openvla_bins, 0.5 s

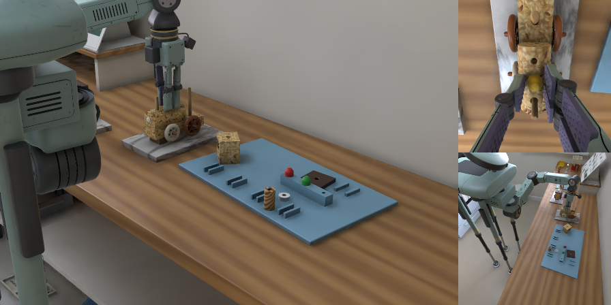R -148 -126 1547, 0 91 41, 68 30 -67, 24. Base. Camera 632, 1 -91 -41

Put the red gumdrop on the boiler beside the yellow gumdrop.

128 120 125 128 128 129 52 128 128 128
